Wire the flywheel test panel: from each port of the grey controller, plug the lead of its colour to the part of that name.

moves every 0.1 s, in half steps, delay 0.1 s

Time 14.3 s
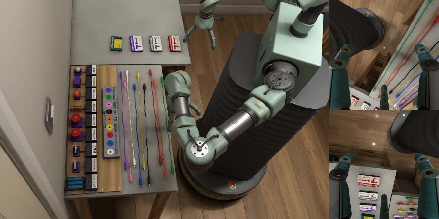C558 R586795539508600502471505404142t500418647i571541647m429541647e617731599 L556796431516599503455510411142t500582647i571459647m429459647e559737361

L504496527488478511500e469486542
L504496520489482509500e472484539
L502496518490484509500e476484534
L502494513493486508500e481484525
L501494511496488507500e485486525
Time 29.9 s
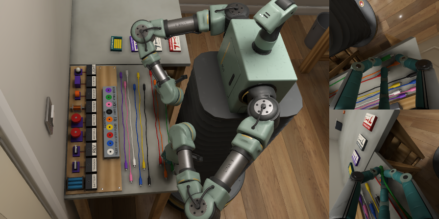C558 R542817487491562578507579438005t500485649i506505646m494505646e515748494 L551815382501600495513495401029t500538647i513493646m487493646e563746317

Rt500505498i501499500m499499500
R503494499496500499500t500508496i494495496m506494496
R503488497492500499500t500510494i487492491m513491491
R503478492482500498500t500513493i484490489m516489488
R501470490473500497500t500515492i486491490m514490489
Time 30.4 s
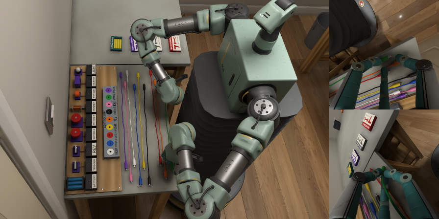C558 R542816486492566575507576435001t500488647i505504645m495504646e515747496 L551815382501600495513495401029t500538647i513493646m487493646e563746317

R498466487463500496500m514490490
R494468485458500494500 L501498504
R491472484455500495500 L502498507
R488478485453500495500 L501498509
R487482487453500495500 L501496509
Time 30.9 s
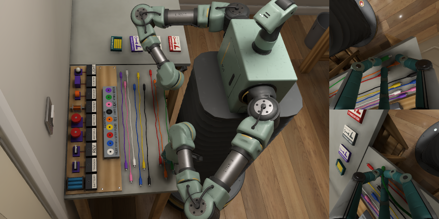C558 R540810482495588548510548413001t500488647i505504645m495504646e515742513 L551815383501600495513495401029t500538647i513493646m487493646e563747317

R485484488453500495500 L501496511
R485484488453500495500 L500496513
R486486487453500495500 L500498513
R487486487455500495500 L501498511
R489488490459500497500 L502498507
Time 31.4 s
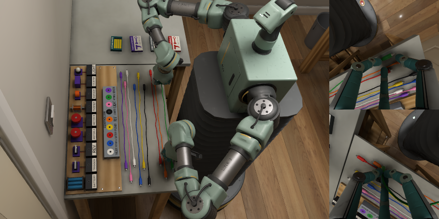C558 R537808478499598518511518402001t500488647i505504645m495504646e523744536 L551815385501600495513495401029t500538647i513493646m487493646e561747319

R490488492467500497500
R494492494475500498500
R497494497
R499496497494500500500
L502498501
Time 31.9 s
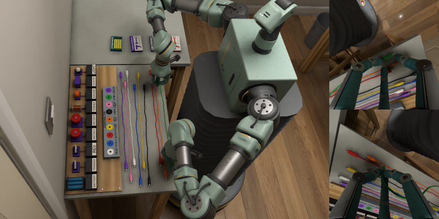C558 R535806476500600500511500401001t500488647i505504645m495504646e529747545 L551815385501600495513495401029t500538647i513493646m487493646e561748319

hold
hold
L503504503501502503500
L505512504501506503500
L505520504
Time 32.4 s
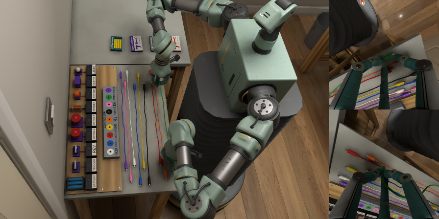C558 R535806476500600500511500401001t500488647i505504645m495504646e529747546 L551816386500600496512496401029t500538647i513493646m487493646e561748319

L503522503500506500500
L504520501
L502514501
L502510501
L502506501
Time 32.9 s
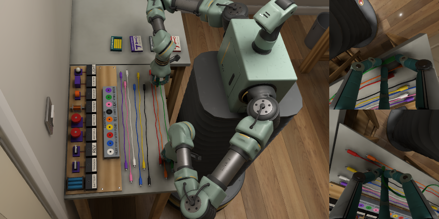C558 R535806476500600500511500401001t500488647i505504645m495504646e529747546 L551820386500600496509496401030t500538647i513493646m487493646e561751320

L502504501
hold
hold
hold
L503500499e498492499
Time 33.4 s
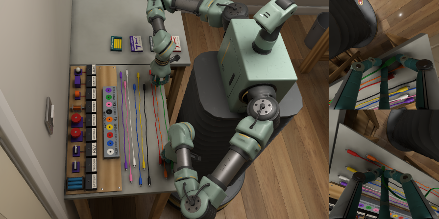C558 R535806476500600500511500401001t500488647i505504645m495505646e529747546 L551821386500600495509495401030t500539647i513493646m487493646e561751320

L503500497e501492496
hold
hold
hold
L502498501
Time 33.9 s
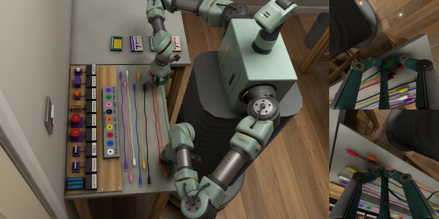C558 R535806476500600500511500401001t500488647i505504645m495505646e529747546 L551821385500600496509496401030t500539647i513493646m487493646e562750319

hold
hold
Li496502500m504502500
hold
hold
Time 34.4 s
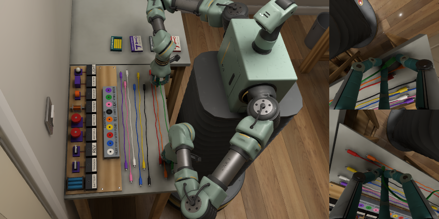C558 R535806476500600500511500401001t500488647i505504645m495505646e529747546 L551821385500600496509496401026t500539647i511494647m489494647e562750319

Li497501500m503501500
hold
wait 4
R501498511
R499498521
R499498527 L502498501498500499500
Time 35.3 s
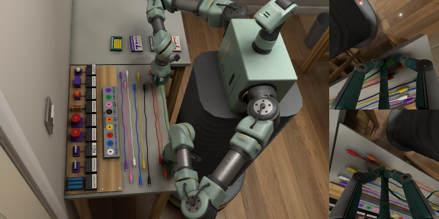C558 R535806477500600500511500401001t500488647i505504645m495505646e530746547 L551821385500600496509496401022t500539647i508495647m492495647e562750319

R499498527 L501496503496500501500
R500498519 L501494504485500499500
L502492507475500498500
L502488507466500495500
L500488506460500495500
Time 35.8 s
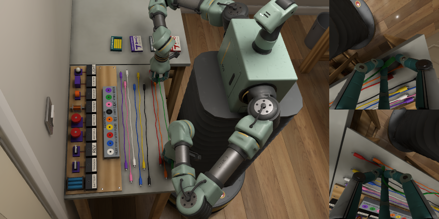C558 R534806481500600500511500401001t500488647i505504645m495505646e532745551 L552820385501599486509486401022t500538647i508495647m492495647e553750327

L500488506457500496500
L500492506455500495500
L502494507455500495500
L502496507455500495500
L502496507456500498500
